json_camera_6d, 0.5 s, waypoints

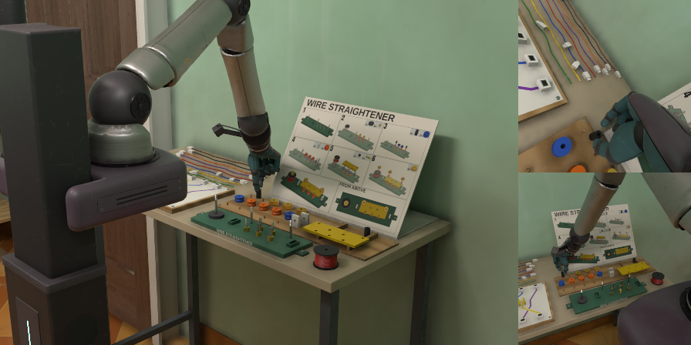R -1 33 1882, 0 95 30, 26 -29 92, 11, tips 15 29 124, 15 66 125, 6 43 74, -10 40 66, -22 39 60. Base. Camera 632, 0 -95 -30
{"arm": {"position": [-0.001, 0.033, 1.882], "rotation": [-0.966, -0.081, 0.244, 0.257, -0.290, 0.922], "gripper": 0.011, "thumb": [0.015, 0.029, 0.124], "index": [0.015, 0.066, 0.125], "middle": [0.006, 0.043, 0.074], "ring": [-0.010, 0.040, 0.066], "little": [-0.022, 0.039, 0.060]}, "base": [0.000, 0.000, 0.000]}

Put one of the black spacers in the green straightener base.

{"arm": {"position": [-0.001, 0.048, 1.887], "rotation": [-0.966, -0.080, 0.245, 0.258, -0.291, 0.921], "gripper": 0.011, "thumb": [0.016, 0.028, 0.125], "index": [0.015, 0.065, 0.125], "middle": [0.006, 0.043, 0.074], "ring": [-0.010, 0.040, 0.066], "little": [-0.022, 0.039, 0.059]}, "base": [0.000, 0.000, 0.000]}
